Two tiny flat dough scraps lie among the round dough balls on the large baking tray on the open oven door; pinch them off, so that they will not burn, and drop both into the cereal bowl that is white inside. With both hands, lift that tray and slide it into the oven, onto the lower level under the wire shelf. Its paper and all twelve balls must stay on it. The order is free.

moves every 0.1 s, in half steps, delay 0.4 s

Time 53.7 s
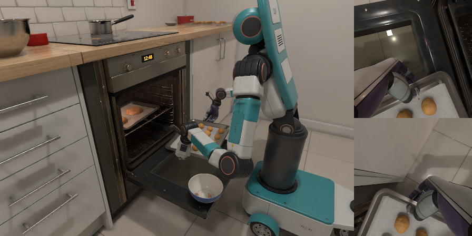C526 R548679594435559453529577557013t515536622i521565623m504561623r488560620l472563608e650614582 L500678501498560580529424558013t515465622i521436623m504438623r487439619l473437608e551631408

Rt500504500 Lt500497500
Ri500499500m500499500 Lt500497500
Rt501510495i500491498m500496498r500497499 Lt500497500
Rt503522488i500483496m500492497r500495498l500499500 Lt500497500
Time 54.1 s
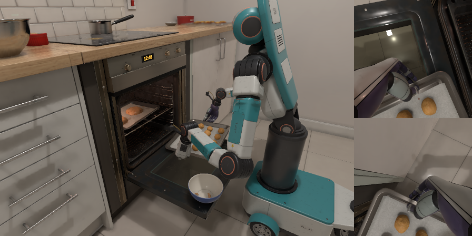C526 R547678594435559453529577557011t515539622i521566623m504563623r487560620l472565608e650614582 L500678501498560580530424557010t515462622i521435623m504437623r487441620l472437608e551631408

Rt505532478i499476493m500488495r501493498l500498500 Lt500498499i500504499m500501499l500502500
Rt505530479i499474491m501488495r501493497 Lt502486493i500512497m500506498r500502499l500503500
Rr501493497l500498500 Lt504473483i499520494m501510496r501504499l500504500
Rm501488495r501493497l500498500 Lt506467476i499525491m501513495r501506498l501506499
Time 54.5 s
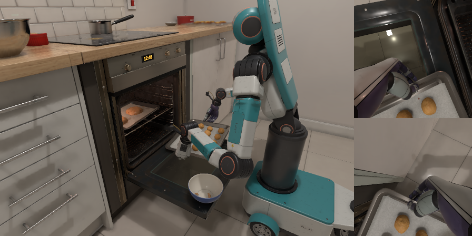C526 R548679594435559453529577557002t516546620i521564623m504561623r487560620l472565608e650614582 L500678502498560580529424557007t515458622i521435623m504437623r487440619l472437608e551631408

Ri504474491r501494498l500498500 Ll501506499
Rm500488494l500497500 Lm500511495
Ll501503499
hold
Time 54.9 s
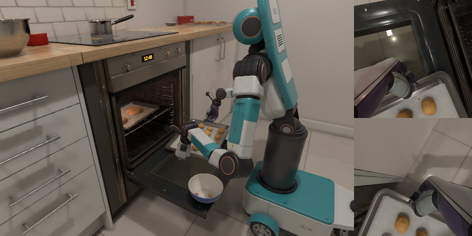C526 R547679594434559453529577557000t516549619i516562622m504559622r487558619l472563608e650614582 L500679502498560580529424557000t516453619i520438622m504440622r488441619l472438608e551631408

Rt503528480i499475491l500496499
R498486499499502497500 L502486501499500497500t505469477i500524491l501501500e488498499
R498468499 L502468501496500495500e481496499
R497456493498500496500i493477492l501498500 L498456496
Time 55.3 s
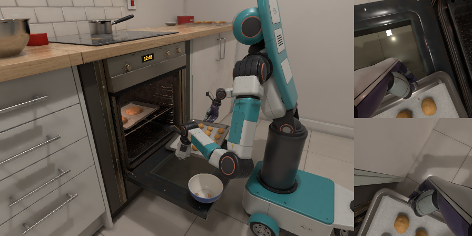C526 R547679594434559453528577557000t517549619i521562623m503559622r488558619l472563608e650614582 L500679502498559580530423557000t516453619i520439622m504441622r488442619l472439608e551631408

R494454484498500496500 L490454490498502499500t505470478l501505499
R487466469 L479466478499504497500
R478482451499502497500t504530479r500493497l502494499 L464480463
R471492439499502497500 L455490452498506499500l501503500
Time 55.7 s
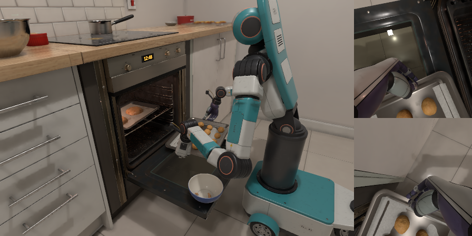C526 R547676595434559454529577557000t517548619i529560622m503559622r488559619l472563608e650613583 L500676501499560580528423558000t516452619i522439623m504440622r488441619l472437608e549631407

R469496432499502497500i489480492r501493497l503494499 L453494448e472468459
R467498431499502497500i489480491l503496499 L451494447500506500500
R467498431499502497500 L451494444500506500500t504470479l502507499
R468496430498502499500 L452494446500506500500
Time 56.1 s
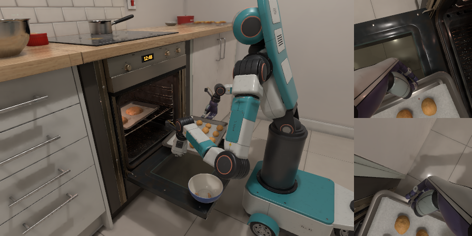C526 R544669589434560455531577556000t516548619i531557622m503559622r488558619l472563608e649614583 L496670496500560580528423558000t516453619i523439622m504440622r488441619l472438608e546628403

R468496430498502499500t507530478i495479491m502488494l502498500e462536467 L451496447500506500500
R467496429499502497500 L451496447498506499500
R467498429499502497500 L451496447498506499500
R463496433498502499500i498479492l501494499 L449494450500506500500
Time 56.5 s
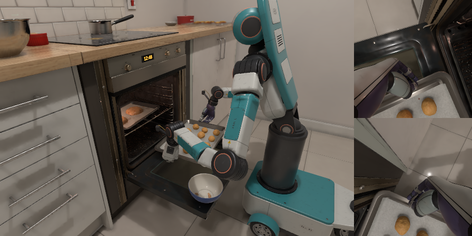C526 R536669574432560458534577555000t515547619i525558622m503559622r488558619l474562608e643621578 L484669483504560580531423556000t516453619i523439622m504440622r488441619l473438608e541621395

R458496442497502498500 L443494459500504500500
R452496460497502498500t508531478i500480493r501494498l500495500 L441496476498504499500
R449498482i504479493l500497500 L443496495
R449500504 L448496513
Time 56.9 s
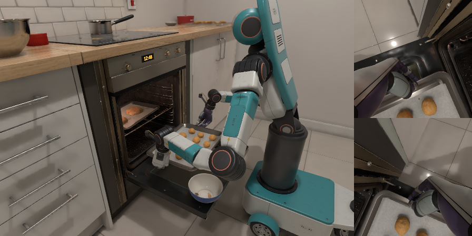C526 R529669560431560461536576554000t514547620i521559622m504559623r488558619l474562608e636628570 L473669471507560580533423555000t516453619i523440622m504441622r488441619l473438608e538615389

R449498518t506530479i501477492l499494499 L450496527
R454498524500502500500e454498500 L455498530500502500500
R460502523e462498496 L461500529499502502500
R470506516502500501500l498497500e475500497 L473504522501500503500
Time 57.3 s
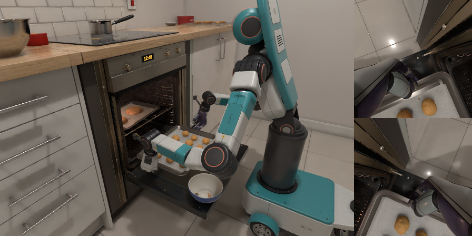C526 R519670554430560461537577553000t516548619i519561622m504559623r488559619l474563608e625632566 L461670467509560579534423554000t516453620i523440622m504441622r488441619l473438608e531613391

R484510506504500505500 L488508511503500507500
R494512498505500506500 L498510503504500508500
R501510496505500506500i498477491l499494499 L503510502504500505500
R501508496504500505500 L503510502504500505500
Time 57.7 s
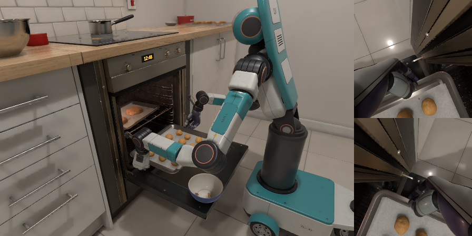C526 R510671559430560462536577553000t516547619i522561622m504559623r488558619l474562608e616631566 L451671472509560580535423553000t516453620i523440622m504441622r488441619l473438608e524615399

R501508496502500504500 L503506502503500507500
R500506493501500503500t507530478i493479491l499497500 L503502502
hold
R499498494
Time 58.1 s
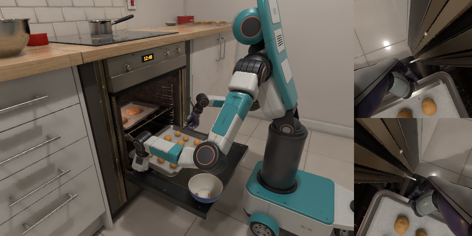C526 R509673560427558464532576556000t516547620i525559622m504559623r488558619l473562608e617632565 L450674473506557582539423551000t516453620i523440622m504441622r488441619l473438608e526617400

Rt508531478i496480492r500494498l500495499 L502498504
hold
Rt505517491i499490497m500494497r500497499l500498500 Lt502484491i498512496m501506497r500502499l501503500
Rt501500500i503498500m501500500r501500500l500501500 Lt500499500i500499500m500499500r500499500l500499500
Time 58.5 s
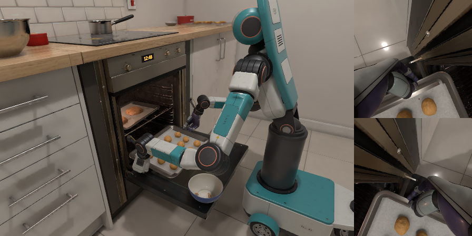C526 R509675560425556465531576557000t515547620i524558622m504559623r488558619l472561608e618632564 L451675473504556582541424550000t516453620i523440622m504441622r488442619l473439608e527618400

Rt500499500i504498500m500501500r501501500 Lt500501500
Ri501499500l500501500 Lr500499500l500499500
Rt499499500i501499500m500500499r500501500l500502500 Lt500502500i500501500m500500499l500499500
Rt499499500i501499500m500501500l500501500 Lt500502500i500501500m500499500r500499500
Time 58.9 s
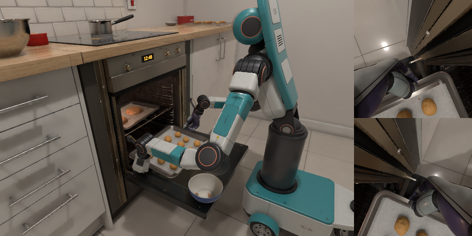C526 R509675560425556465531576557000t515547620i520560622m504559623r488558619l472561608e618632564 L451675473504556582541424550000t516453620i523439622m504440622r488442619l473439608e527618400

Rt499494500i501503499m500504499r500505499l500504500 Lt499507501i500497500m500495500r500495500l500497500
Rt500486501i500508500m500506500r500506499l500503500 Lt499513501i499494499m500494500r500494500l500495500
Rt500486501i499510499 Lt499513502i499493499m500496500r500496500
Rt500491501i498509498m500501500r499501500 Li498496500m500500501r500499500l499499500
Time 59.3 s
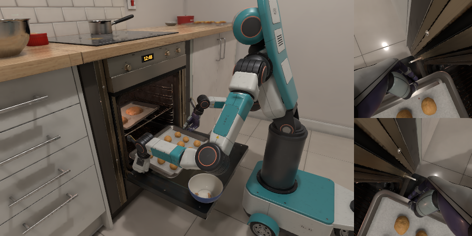C526 R509675560425556465531576557002t515545620i523562623m504562623r488560620l473564608e618632564 L451675473504557582541424550002t517454619i523436623m504438622r488440619l473436608e527618400

Rt500497501i498502499m500498500 Li498500500m500502500r500501500
Ri498498500m500497500 Li499503500m500502500
Ri499496501 Lm500502500
Ri499496500 Li500503500l500501500
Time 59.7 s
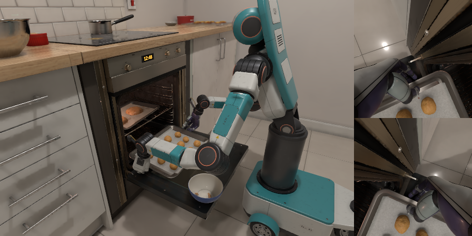C526 R509674559426556464531577557021t515532621i523570623m504567623r488566619l473567608e618632564 L451675473505557582541424550020t515467621i523430622m504433622r488434619l473432608e527618400

Ri500497500 Li500503500
Ri500497500
Ri500497500 Li500503500
Ri500497500
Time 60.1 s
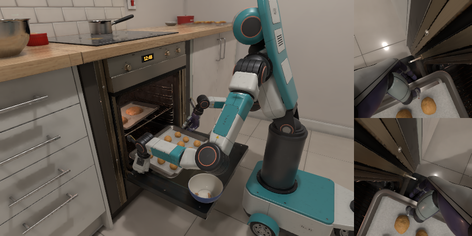C526 R509675559426556464531576557021t514531622i521569623m504564623r487565619l473567608e618632564 L451675473504557582541424550020t515469622i521432622m504435623r488435619l472433608e527618400

L500496500
hold
Li500501500
hold
R503498502 L501498496
R518500510502500501500 L498500479502500501500i500502500
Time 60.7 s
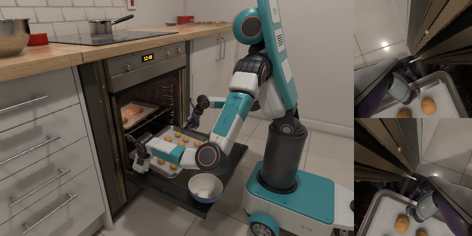C526 R509675559426557464531576557019t514531622i521565623m504564623r487565619l473567608e618632564 L451674473504557582541424550018t515469622i521435623m504436623r488435619l472434608e527618400

R536500515 L500502461
R553502497502498501500 L521504451500502500500
R564506474498496499500 L548504451498506499500e533474448
R574508456498494496500 L568506450497506498500i500499500e542468439
R576506450498494496500 L575506447498506496500
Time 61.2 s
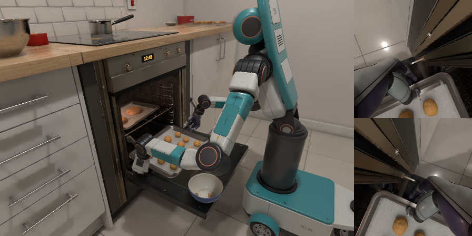C526 R511675561425556465531576557018t514531622i521564623m504564623r487565619l473567608e620632565 L450675470504556583541424550018t515469622i521436623m504436623r488435619l472434608e527617399

R578508447498494496500 L577508448498506496500
R574506449498494496500 L574506452498506496500
R556506454498494496500 L563506465498506496500
R533504459e514486519 L550504483
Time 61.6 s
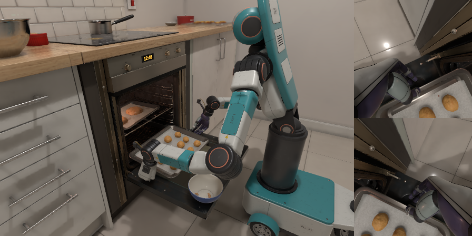C526 R526676554428557462530576558018t514531622i521564623m504564623r487565619l473567608e632631565 L462676459508558581542424550018t515469622i521436623m504436623r488435619l472434608e534612388

R505500465498498499500e478474557 L535502505498502499500
R490500472e454470570 L524500519
Re466480547 L511500515
hold
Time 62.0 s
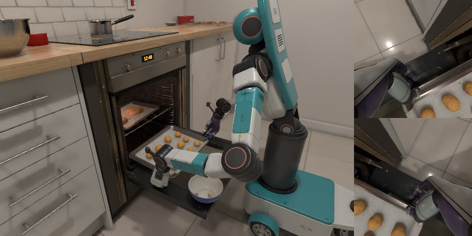C526 R540678544431559458530576558018t514531622i521564623m504564623r487565619l473567608e645629563 L477677450512559580542424549018t515469622i521436623m504436623r488435619l472434608e545606378

Li500501500
Ri500499500
hold
Ri500498500
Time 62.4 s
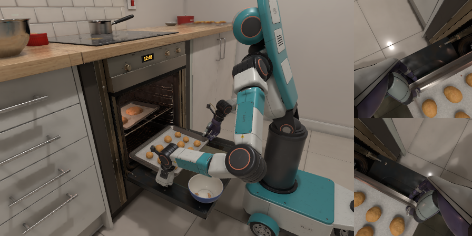C526 R540678539431559458530576558019t514531622i521565623m504564623r487565619l473567608e639624575 L481678452513559580542424550018t515469622i521435623m504436623r488435619l472434608e548606378

Rt501503500i500501500m500496500r500497500l500505500 Lt500497500m500504500r500503500l500508500
Rt501505500m500495500r500496500l500503500 Lt500496500m500505500r500504500l500510499
Rm500495500r500496500 Lt500496500m500506500r500504500l500509499
Rt500504500m500500499r500496500 Lt500496500m500500499r500504500l500506499
Rt500503500m500501499r500496500 Lt500497500r500504500l500502500
Rt500503500r500496500 Lt500497500r500500501
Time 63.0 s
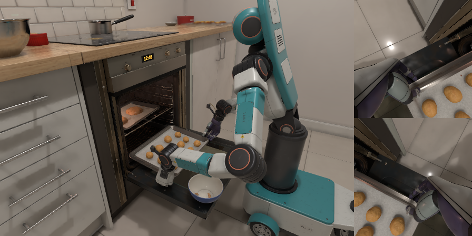C526 R540678539431559457530576557017t515532622i521565623m504563623r487563619l473569608e639624575 L481678452513559580542424550017t515468622i521435623m504437623r488437619l472438608e548606378

Rt500503500r500501500l500505500 Lt500496500r500499500l500501500
Rt500503500
Rt500503500 Lt499496500
Rt500503500 Lt499496500l500501500
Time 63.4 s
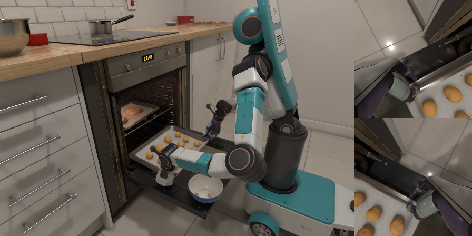C526 R540678539431559457530576557012t515537622i521566623m504563623r487560620l473570608e639624575 L481678452513559580542424550012t515463622i521435623m503437623r487440620l472445607e548606378

Rt499503500
Rt499501500 Lt501497498i500504499m501502499r500501500l500494501
Rt501508496i500494499m500497499r500498499 Lt503485492i499512497m501505498r500503499
Rt503521488i499486496m500493497r501496499l500501500 Lt505473483i499520494m501510496r500505498
Rt506532478i499478493m500489495r501495498 Lt506468477i499525491m500512495r501506498
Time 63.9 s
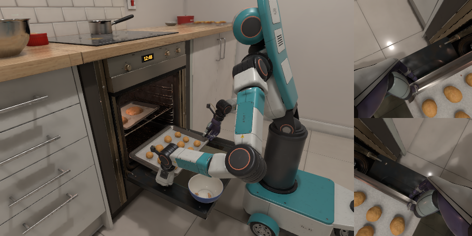C526 R539678539431559457530576557009t516541622i521566623m504563623r487561620l473572608e639624575 L481678452513559580542424549007t515458622i521435623m503437623r487439620l472446607e548606378

Rt505529479i499477492m501488495r501494498l499500500 Lt505470478
hold
Rt504526482i499479493m501490496l500499500 Lt506469478i503525491m501511495l500501500
Rt502519488i499484495m500492497r500496499l500499500
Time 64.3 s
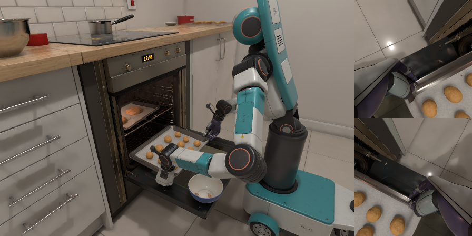C526 R540678539431559457530576557000t516548619i521564623m504562622r487560619l473572608e639624575 L481678452513559580542424550000t516453619i521437623m504438622r487440619l472441608e548606378

Rt502518489m500493497 Lt506470478
Ri500485495
hold
hold
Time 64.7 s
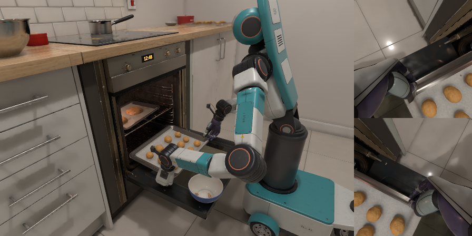C526 R540678539431559457530576557000t516549619i521563622m505561622r488560619l473572608e639624575 L481678453513559580542424549000t515452619i518438622m503439622r488441619l472440608e548606378

R501496498
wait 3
R495486504496500495500 L495486504498502496500
R490476508494500491500t501517490m500492497r501495498 L490476508494502491500
R485474511495500489500t502519488i499483495m500492496 L488474511492500490500
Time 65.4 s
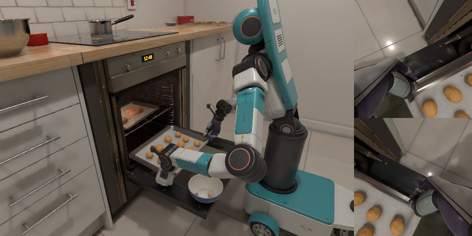C526 R539678539431559457530576557000t516548619i521563622m504561622r487559619l473571608e639624575 L481678452513559580542424549000t517452619i524438623m503439622r488441619l472441608e548606378

R485476511494500491500t503523486i499481494m501491496r501494498l500499500 L486476510493500493500
R477482516496500495500t503526483i499479493m501489495 L477482513
R466490521499500497500t504527481i500478492 L468490522497500498500
R456494528t504528481i500477492m500489495l500499500 L459494528
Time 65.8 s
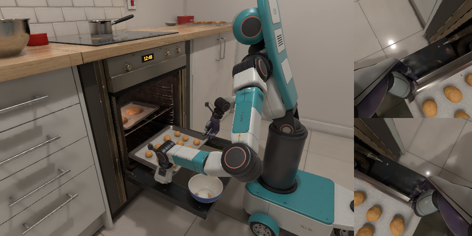C526 R538675540434560456533577555000t516548619i521563622m504561622r488559619l473571608e637624576 L480675453516560578538423551000t517452619i524438623m503440622r488441619l472441608e545605378

R450496534r500494498 L451494532t503470478m501511495r500505498
R446498536 L446498536
R445498538 L445498538499502502500
R444496539 L445498538
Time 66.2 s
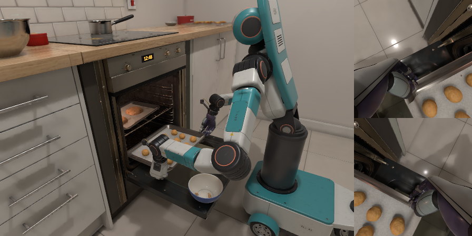C526 R532672543436562454536577553000t516549619i522563623m504560622r488559619l473570608e631623578 L474672457518562577535423554000t517452619i524438623m503440622r488441619l472441608e538606381

R445496538 L445498538
R448498537 L446498536
R449498535 L449498535
R457498531 L458498529
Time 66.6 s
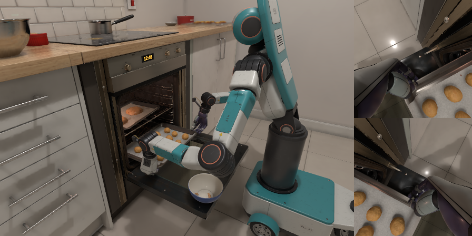C526 R520672552436561454536577553000t517548619i524563623m504560622r487558619l473569608e622623579 L462672465518562576536423553000t517452619i524438623m504440622r488442619l472441608e529610390

R467498523 L468498522
R480498511 L482498512i496526490r500503499
L493498503
Rt502527481i496476491r501494498l500499500
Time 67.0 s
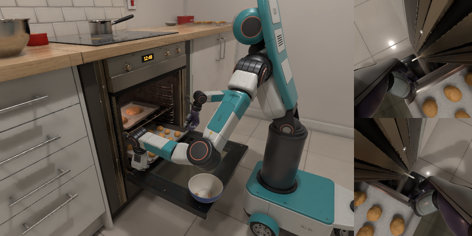C526 R509672559436561454536577553000t517548619i524563623m504560622r487558619l473569608e612622580 L451672473518562576536423553000t517452619i524438623m504440622r488442619l472441608e520614401

hold
Rt501521487i495481493m501492496r501496498 L501498498500500500500t502476485i499520494m501508497
R499498497t500508496i495493498m500497499r500499499 Lt500491496i500507499m500503499r500501500
R499498497500498500500t501500500i497501500m500501500r500501500l500501500 Lt500501500i501500500m500499500r500499500
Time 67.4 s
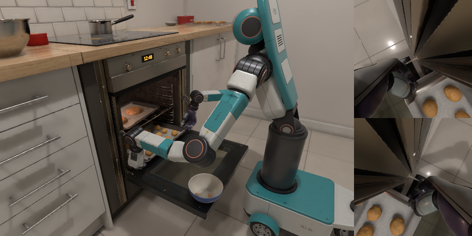C526 R506672562436562454536577553000t517549619i524563623m504560622r487558619l473569608e608621580 L447672476518562576536423553000t517452619i521438623m504440622r487442619l472441608e517615406

Rt501499500i500501500l500502500 L501498498i500499500l500499500
Rm500500499r500501500 Lt500501500i500499500r500499500l500498500
Rt500498500i500500499m500500499l500502500 Lt500501500i500499500m500499500r500499500
Rt500496500i500502500m500502500r500503500l500503500 Lt500503500i500497500m500497500r500497500l500495500
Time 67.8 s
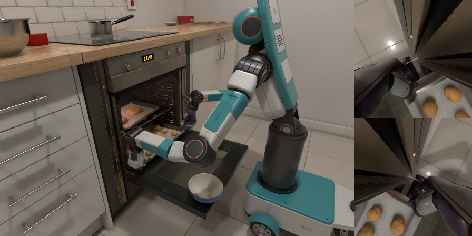C526 R505672562436562455536577553000t516548619i524564623m504560622r487559619l473569608e608621580 L447672475518562577536423553000t517453620i521438623m503440622r487442619l472441608e517615406

Rt499489501i499505500m500505500r500505500l500505500 Lt499510501i500493500m500493500r500494500l500492500
Rt498484502i498505500m500506500 Lt499515502i500494500
Rt498487502i497503500m500503500l500501500 Lt499512502i500497500m500497500l500498500
Rt499493502i498500501m501500501l500499500 Lt499507501i500501500m501500500l500499500
Ri499498500m501498500l500498500 Li500502500m501502501
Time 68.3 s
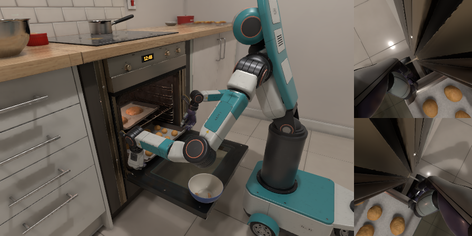C526 R505672562436562454536577553004t517546619i525567623m503563622r487561619l473572608e608621580 L447672475518562576536423553003t517455620i521435623m503437623r487440619l473439608e517615406

Rt500499501i499497500m500498500l500498500 Li500503499m500503500
Rl500498500 Li500503500
Ri499498500l500497500 Li500503500
R502498501500502500500t500498500i500499500m500501500r500502500l500499500 L499498497502498501500t500502500i500501500m500499500r500498501l500499500
